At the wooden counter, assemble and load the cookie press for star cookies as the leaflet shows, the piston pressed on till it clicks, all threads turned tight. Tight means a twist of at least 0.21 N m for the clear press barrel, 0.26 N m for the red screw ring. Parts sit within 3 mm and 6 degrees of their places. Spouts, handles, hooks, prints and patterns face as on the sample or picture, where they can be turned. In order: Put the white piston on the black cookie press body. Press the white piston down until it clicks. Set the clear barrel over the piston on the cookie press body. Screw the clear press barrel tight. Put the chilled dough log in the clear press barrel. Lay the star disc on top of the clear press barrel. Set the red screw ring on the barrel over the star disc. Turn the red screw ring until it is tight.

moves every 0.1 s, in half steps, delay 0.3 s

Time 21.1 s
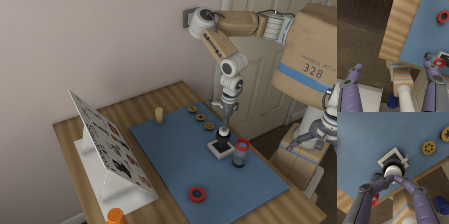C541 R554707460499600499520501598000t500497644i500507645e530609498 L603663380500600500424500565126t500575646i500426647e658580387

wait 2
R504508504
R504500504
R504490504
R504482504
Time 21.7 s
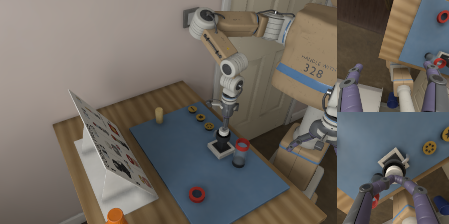C541 R554707460499600499520501598000t500498644i500507645e530609498 L602664379500600500424500565126t500575646i500426647e658580387

R506484503
hold
hold
R503496500
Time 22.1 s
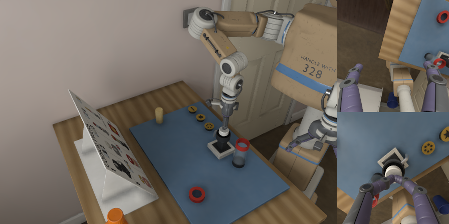C541 R554705460500600500520500598000t500498644i500507645e530608499 L602664379500600500424500565126t500575646i500426647e658580387

Rt500528480i500457467
Rt500516489i500470480
Rt500488500i500502497
Rt500468502i500526502
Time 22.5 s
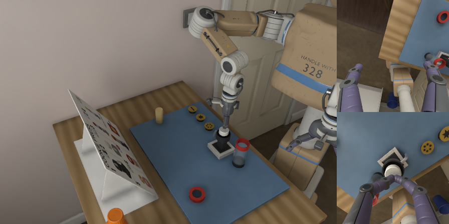C541 R554705460500600500520500598000t500498644i500507645e530607499 L602663379500600500424500565126t500575646i500426647e658580387

Rt500470502i500531503
Rt500477501i500526503
Rt500491500
Rt500497500
